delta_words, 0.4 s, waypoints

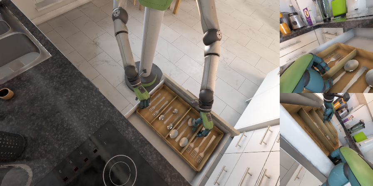R 68 779 308, -2 93 -36, 71 -23 -66, 57, tips 15 -12 123, 21 60 125, 4 60 125, -13 61 122, -28 62 109. L 374 770 138, -28 89 -36, -41 23 88, 17, tips 16 -31 124, 21 -68 125, 4 -60 125, -12 -55 122, -28 -60 110. Camera 801, 5 90 44, 100 -6 0

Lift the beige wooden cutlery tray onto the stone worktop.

R left 7 away 7 tipaway 0t500500500i500500500m501499500r500498499l500500500 L right 5 near 4 close 7t499494500m500500500r500503500l500506500
